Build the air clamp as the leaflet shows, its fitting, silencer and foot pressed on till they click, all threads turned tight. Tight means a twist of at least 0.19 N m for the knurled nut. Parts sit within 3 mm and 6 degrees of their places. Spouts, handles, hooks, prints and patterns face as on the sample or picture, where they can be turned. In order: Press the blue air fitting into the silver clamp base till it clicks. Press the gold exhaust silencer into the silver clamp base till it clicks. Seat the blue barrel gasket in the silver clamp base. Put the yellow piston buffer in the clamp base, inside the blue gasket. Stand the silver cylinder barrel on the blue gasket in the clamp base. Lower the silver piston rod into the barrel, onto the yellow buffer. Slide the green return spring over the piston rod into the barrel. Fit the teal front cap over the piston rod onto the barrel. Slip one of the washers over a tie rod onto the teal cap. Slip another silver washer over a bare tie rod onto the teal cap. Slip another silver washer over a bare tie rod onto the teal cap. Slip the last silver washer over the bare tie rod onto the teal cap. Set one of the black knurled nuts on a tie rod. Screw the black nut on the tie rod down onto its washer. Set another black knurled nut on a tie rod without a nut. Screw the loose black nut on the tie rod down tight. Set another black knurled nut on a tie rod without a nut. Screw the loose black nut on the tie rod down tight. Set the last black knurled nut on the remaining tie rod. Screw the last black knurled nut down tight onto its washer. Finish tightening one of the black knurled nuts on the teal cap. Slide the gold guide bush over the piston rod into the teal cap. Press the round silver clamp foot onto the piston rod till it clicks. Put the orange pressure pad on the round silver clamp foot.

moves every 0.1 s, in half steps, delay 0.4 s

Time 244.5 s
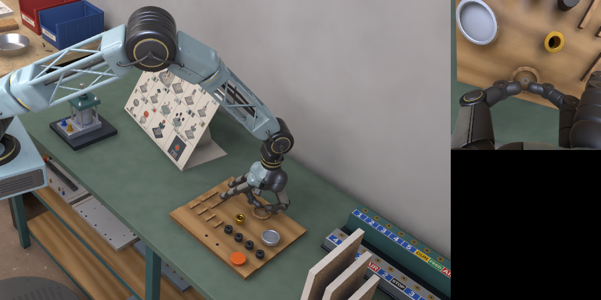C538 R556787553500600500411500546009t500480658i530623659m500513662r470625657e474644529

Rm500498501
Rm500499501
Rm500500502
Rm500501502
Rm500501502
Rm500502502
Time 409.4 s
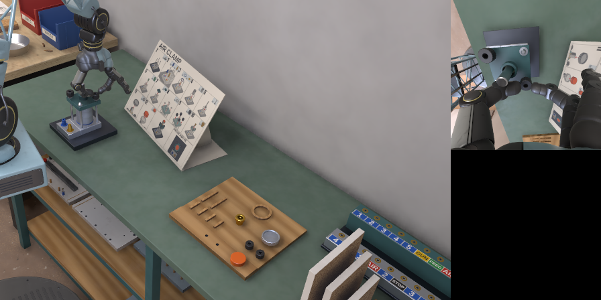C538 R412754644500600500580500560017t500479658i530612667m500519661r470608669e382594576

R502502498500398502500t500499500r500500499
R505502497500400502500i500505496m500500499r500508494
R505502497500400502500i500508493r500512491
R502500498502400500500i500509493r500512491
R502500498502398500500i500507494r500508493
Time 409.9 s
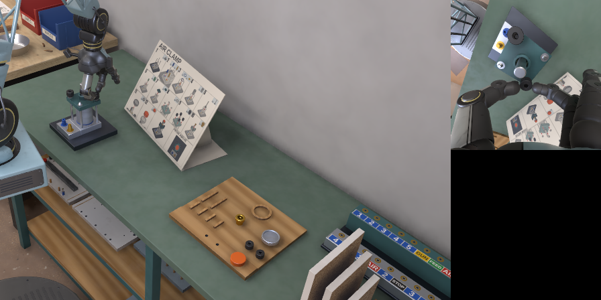C538 R412755644500600500517500598021t500477658i530614666m500522661r470609669e387594574

R502502498500400500500r500505496
R503502496500428500500
R502502498500466502500i500501499r500502499
hold
hold
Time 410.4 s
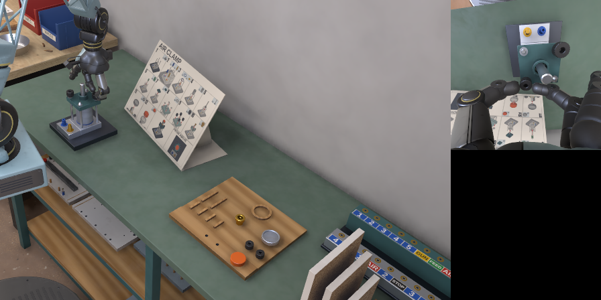C538 R412754644500600500434500575021t500477658i530623658m500522660r470622659e393594570

hold
R503500496502504500500t500502500m500498500
R503500496502510500500t500505500m500495500
R503502496500532500500
R502502498498556500500t500500499m500499500
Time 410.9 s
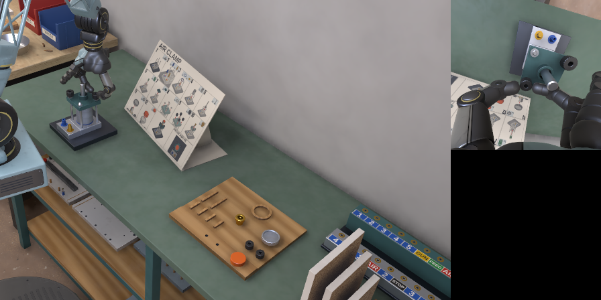C538 R412755644500600500418500557021t500477658i530624657m500522660r470625657e396594570

R502502498500580500500t500502497i500498502m500493496r500499501
R504502499500594500500t500508495i500493506m500485492r500495504
R503502496500600500500t500513492m500478487r500492507
R503502496500602502500i500492506r500492507e462510545
R503502496500602500500t500514492i500492506m500477487r500492506
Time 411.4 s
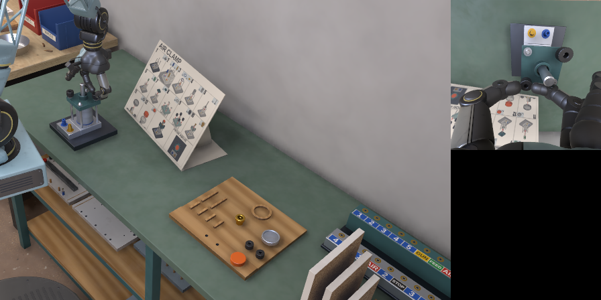C538 R412754644500600500437500578017t500479658i530624657m500520660r470624657e395594570

R503502496500600500500i500492506r500492506
R503502496500600500500i500492505r500492505
R503502496500600500500i500492505r500492505
R503502496500598500500i500492505
R503502496500568500500i500492505r500493504
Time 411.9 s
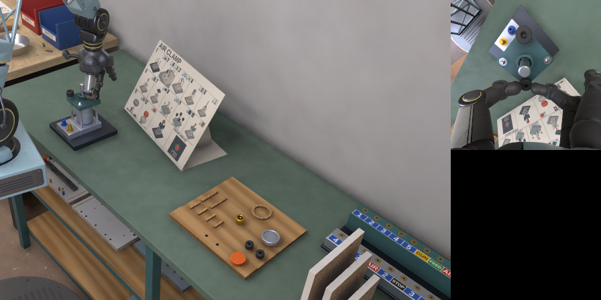C538 R412755644500600500521500598016t500479658i530614666m500519660r470614666e388594573

R503502496500530500500i500492504r500494503
hold
Rr500496502
Ri500496501r500496502
Rt500509496i500498501m500485493r500498501
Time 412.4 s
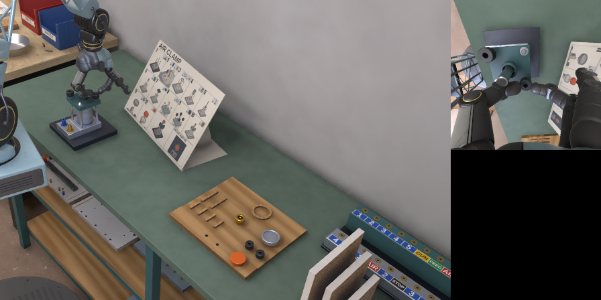C538 R412755644500600500582500558016t500479658i530602673m500519660r470603673e382594576

R503502496500498502500t500502499i500501500m500497499r500501499
R503502496500486502500t500499500m500501500
R503502496500460500500r500502499
R503502496500432500500t500498500m500501500
R502502498500412500500t500498500m500502500
R504502499502404500500t500498500
R504502499502400500500
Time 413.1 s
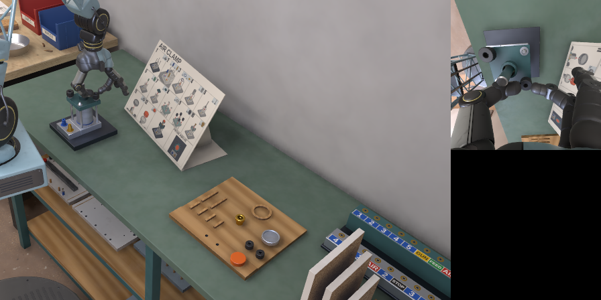C538 R412754644499600500578501562017t500479658i530598675m500519660r470599674e382594576

R502502498500400502500i500513492r500512493
R502502498500398502500i500517490r500516490
R502502498500398500500i500519487r500516489
R503502496502400500500i500515489r500514490
R503502496502400500500i500510492r500510492
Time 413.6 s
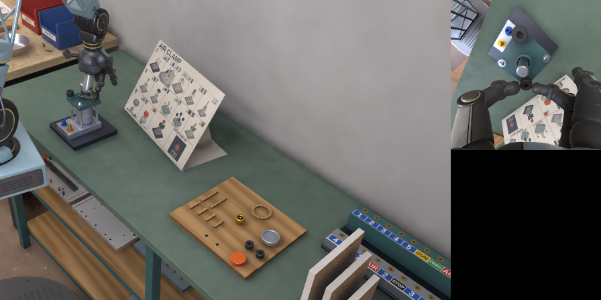C538 R412755644500600500510500599021t500477658i530598675m500522660r470600674e387593573

R505502497500408502500i500507495
R504502499500442500500r500503497
Ri500502498
hold
hold
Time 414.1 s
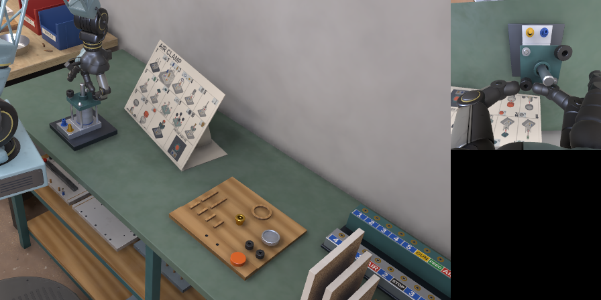C538 R412755644500600500429500570021t500477658i530622659m500522660r470622659e394594570

R503500496
R503500496500502502500t500504500m500496500
R503500496500508502500t500505500m500495500
R502502498500532500500m500495500
R502502498500558500500t500500499i500499501m500497498r500500501
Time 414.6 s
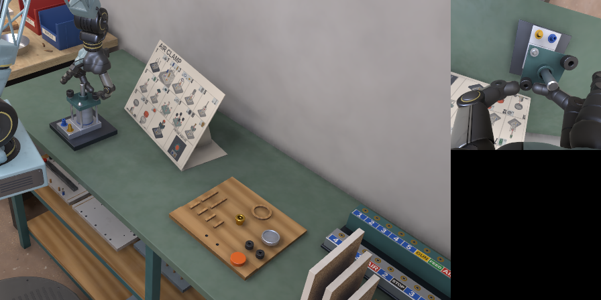C538 R412755644500600500418500557021t500477658i530624657m500522660r470624657e396594570

R502502498500580500500t500501498i500496504m500494497r500496503
R504504499500594502500t500504497i500495505m500493496r500494505e466510546
R505502497500600500500i500493506m500492497r500493506
R503502496500602500500t500505498i500496503m500492497r500495504
R503502496500602500500t500506498i500498502m500491496r500494505
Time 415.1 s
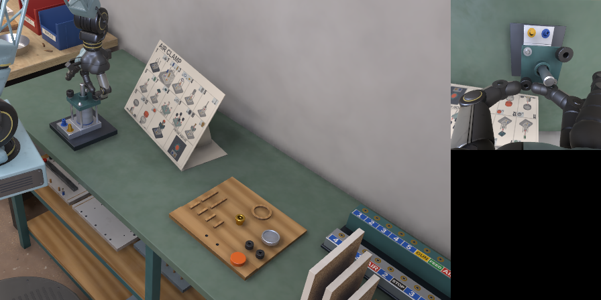C538 R412754644500600500437500578017t500479658i530624657m500520660r470624657e395594570

R503502496500600500500t500506497i500497502m500490495r500494504
R503502496498600500500t500506497i500495503m500489495r500495504
R505502497500600502500
R505502497500598502500t500507496i500495503m500487494r500497502
R505502497500568500500t500508496i500495503r500497502
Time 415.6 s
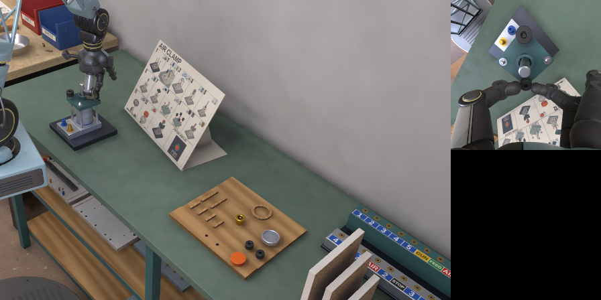C538 R412755644500600500521500598017t500479658i530618663m500519660r470615664e388593573

R503502496500532500500i500495503m500486493
R503502496500506500500t500509495i500496503m500485493r500497502
hold
Rt500510495i500497502m500484492r500497502
Rt500506497i500499501m500490495r500499500
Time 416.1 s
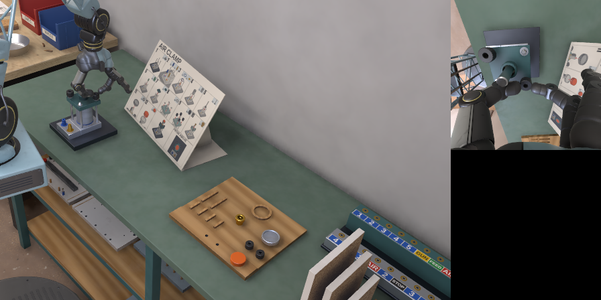C538 R412755644500600500582500558017t500479658i530610668m500519660r470610668e382594576

R503502496500496500500t500501499i500501499m500498499r500501499
R503502496500484500500t500499500m500501500
R503502496500460500500r500502499
R503502496500434500500t500498500m500502500
R504502499500414500500t500498500
R504502499502404502500t500498500i500502499r500502499
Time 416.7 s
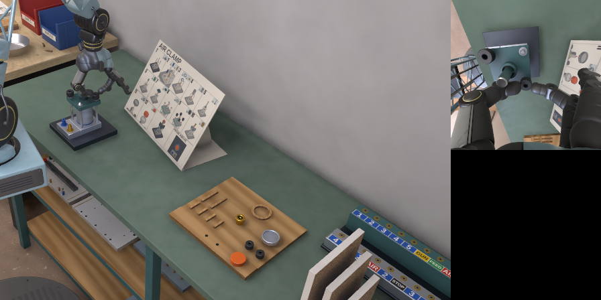C538 R412754644500600500582500557017t500479658i530607670m500519660r470607670e382594576

R502502498502400502500i500508495r500508495
R503502496500398500500i500511492r500511492
R503502496500398500500i500512491r500510492
R502502498500400500500i500509493
R504502499500400502500i500506495r500505496
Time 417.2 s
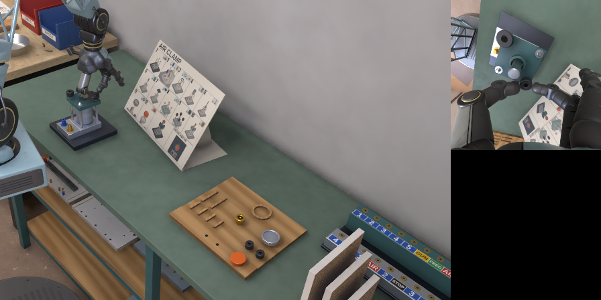C538 R412755644500600500537500593021t500477658i530608669m500521660r470609669e386594574

R502502498502400502500r500508493
R502502498502408502500i500502498r500505496
R503502496500442500500r500504496e505512526
R503500496500478500500
R502500498
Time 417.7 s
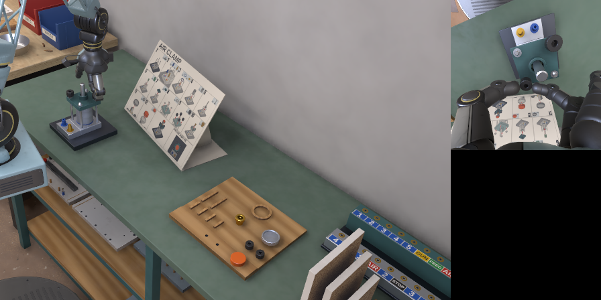C538 R412755644500600500450501587021t500477658i530623659m500521660r470618663e393594571

hold
hold
hold
R500502498500502500500t500502500m500497500
R502502498500508500500t500505500m500494500
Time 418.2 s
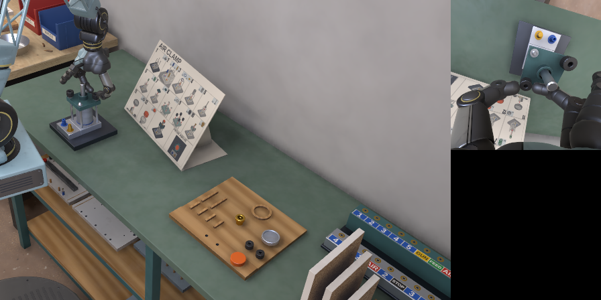C538 R412755644500600500418500557021t500477658i530624657m500522660r470624657e396594570

R502502498500532500500
R503500496500558500500t500500499m500497498
R503502496500582500500t500501498i500497503m500495497r500497503
R505502497500594502500t500503498i500496504m500494497r500495505
R505502497500600502500i500495504m500493497r500493506
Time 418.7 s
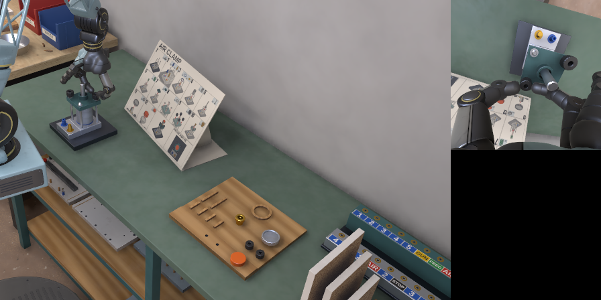C538 R412755644500600500419500559018t500478658i530624657m500520661r470625657e395594570

R505502497500600500500i500493505m500492497r500495504
R505502497500600500500t500504498i500494505m500491496r500498502
R505502497500602500500t500505498i500495504r500497502
R505502497500602500500i500496503m500490495r500496503
R503502496500602500500t500506497i500496503m500489495r500497502
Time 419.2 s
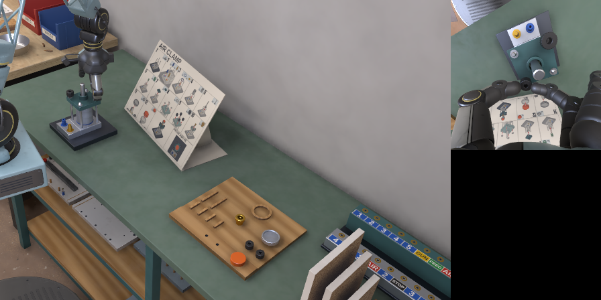C538 R412755644499600500476500597017t500479658i530621660m500519660r470621661e391594572

R500502498500598500500i500496502m500489495r500496503
R500502498500568502500
R502502498500530500500t500507496i500497502m500487494r500495503
R503502496500506500500
Rt500508496i500497502m500486493r500497502
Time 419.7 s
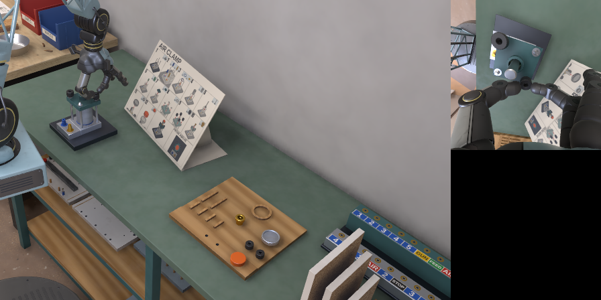C538 R412755644500600500561500579016t500479658i530613666m500519660r470615665e385594574

Rt500509495i500497502m500485492r500497502
Rt500506497i500499501m500491495r500498501
R503502496500498500500t500501499i500501499m500498499r500500499
R503502496500486500500t500499500i500502499m500501500r500502499
R503502496500460500500
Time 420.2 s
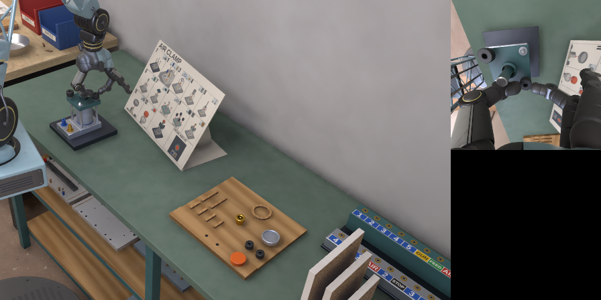C538 R412755644500600500582500557016t500479658i530608669m500519661r470609669e382594575

R505502497500434502500t500498500m500501500e502510529
R504502499500416502500t500498500m500502500
R502502500500404500500t500498500
R502502498502400500500i500503498r500502498
R503502496502398500500i500508494r500508494
R505502497500400500500i500511492r500511492
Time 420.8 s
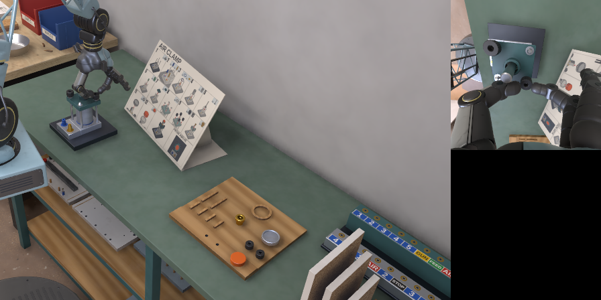C538 R412754644500600500565500576018t500478658i530610668m500520661r470610668e384594575

R502502498500400500500i500510492r500511492
R502502498500400502500i500507494r500507494
R502502498500398502500
R505502497500408500500i500503498r500502498
R502500498502444500500r500505496
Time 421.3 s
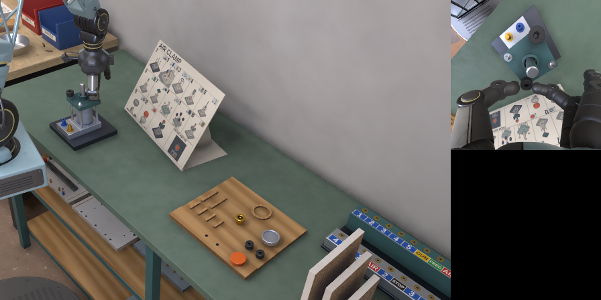C538 R412755644500600500483500599021t500477658i530617664m500521661r470616664e390593572

Rr500505496
R502502498500498502500
hold
Rr500501499
Rm500499499
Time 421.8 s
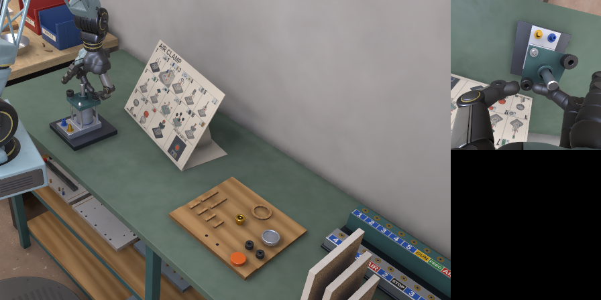C538 R412755644500600500419500558022t500477658i530624657m500522661r470621660e396594570

Rt500504500m500495499
R502500498500502500500t500505500m500495500
R503500496500504500500m500499500
R503502496500506500500t500501500m500501500
R503502496500512500500t500508495i500497502m500485491r500499501
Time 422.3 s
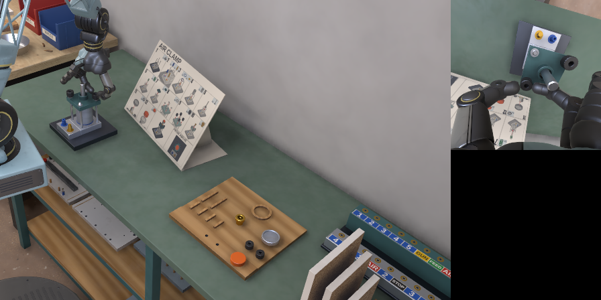C538 R412755644500600500418500558021t500477658i530624657m500522660r470623658e396594570

R502502498500520500500t500510493i500494505m500479488r500496503
R502502498500542500500i500493506r500495504
R502502498500572500500t500511493i500492506m500478488r500495504
R505502497500594500500t500512493i500492506r500493506
R505502497500602500500i500493505m500477488r500492506
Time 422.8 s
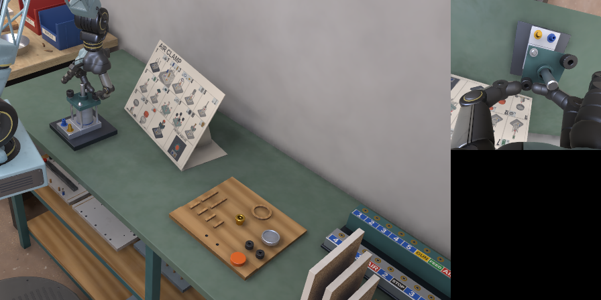C538 R412755644500600500421500561017t500480658i530624658m500521660r470623658e396594570

R505502497500602500500t500513492i500493505m500477487r500495504
R503502496500602500500
R503502496500602500500t500514492i500496502m500476486r500499501
R503502496500574500500t500514491i500497501r500501499
R503502496502536500500t500515491i500497501m500475485
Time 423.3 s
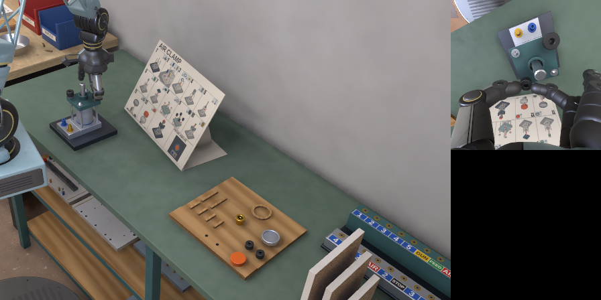C538 R412755644500600500472500596016t500480658i530613667m500519660r470614666e391594572

hold
Rt500516490i500498502m500473484r500502499
hold
R505502497500506502500t500517489i500498502m500472482
R505502497500518502500
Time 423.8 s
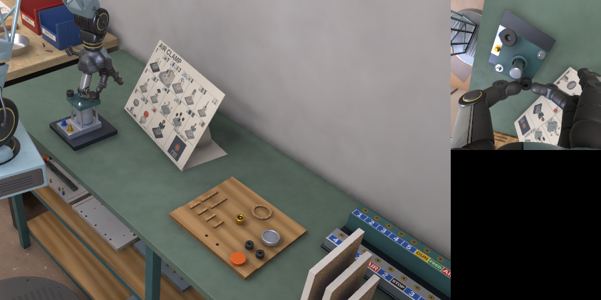C538 R412755644500600500539500592016t500479658i530605670m500519660r470611668e386593574

R505502497500526500500t500518488i500499500m500471481r500499500
R503502496500520500500
R502502498500510500500i500499500m500470480r500497502
Rt500519487i500497501m500469479r500494504
hold
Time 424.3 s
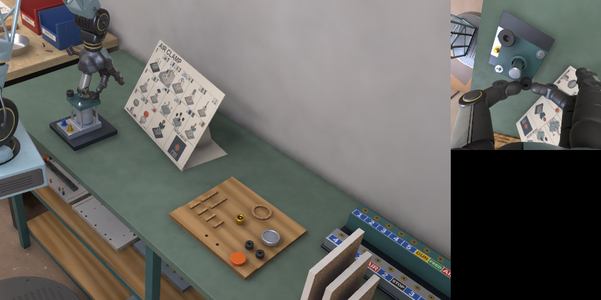C538 R412755644499600500543500590016t500479658i530603673m500519660r470612667e386593574

hold
R503502496500526500500t500520486i500498501m500467478r500497501
R503502496500556500500
R502502498500556500500t500521485i500498501m500466476r500497501
Ri500498501r500495503
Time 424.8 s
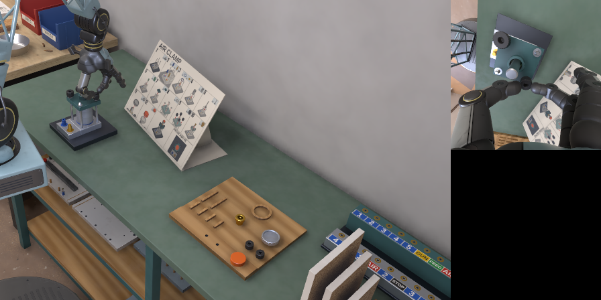C538 R412755644500600500550500586017t500479658i530600674m500519661r470606671e386593574

Rt500522485i500498501r500494503
Rt500522484i500498501m500466475r500494503
hold
R503502496500508500500
R503502496500520500500
